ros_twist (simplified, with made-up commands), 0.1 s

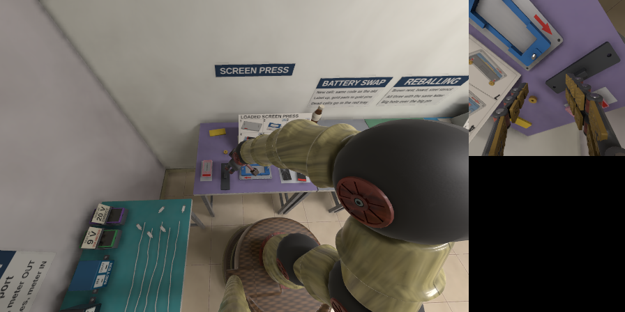R 444 156 788, 37 13 -92, -69 70 -18, 64. Camera 42 187 1505, 53 -4 -85, -8 -100 0

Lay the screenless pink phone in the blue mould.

twist: {linear: {x: 0.027, y: 0.195, z: 0.010}, angular: {x: 0.54, y: 0.32, z: -1.19}}
gripper: {position: 0.064}
